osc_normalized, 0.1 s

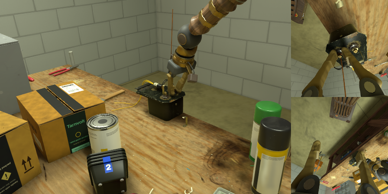R 363 21 379, 0 0 -100, 0 100 0, 100. L 562 298 98, 29 -22 -93, 59 81 -1, 13. Camera 322 1119 468, 36 -83 -42, -93 -37 -6

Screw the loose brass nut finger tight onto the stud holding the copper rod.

[0.000, 0.000, 0.000, 0.000, 0.000, 0.000, -1.00, -0.005, -0.009, -0.001, 0.006, 0.006, 0.272, 0.50]
